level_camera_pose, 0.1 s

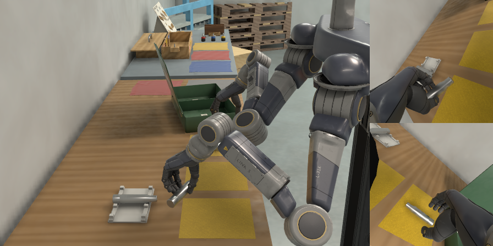R 134 590 1459, 1 100 0, -100 1 5, 50, tips 15 14 124, 21 79 126, 4 79 125, -12 80 122, -28 81 109. L -24 609 1006, 0 100 0, 81 0 -59, 20, tips 16 -30 124, 21 -65 125, 5 -65 125, -12 -63 121, -28 -62 109. Base. Camera 1542, -1 38 92, 100 4 0
R534647615501600500400501505050t500500500i500500500m500500500r500500500l500500500 L494652502500600500581500441020t500500500i500500500m500500500r500500500l500500500 B500500500

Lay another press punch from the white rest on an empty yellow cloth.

Rl501500500 L499652501500600500588500453005t501469487i499518494m500510496r500503499l500499500
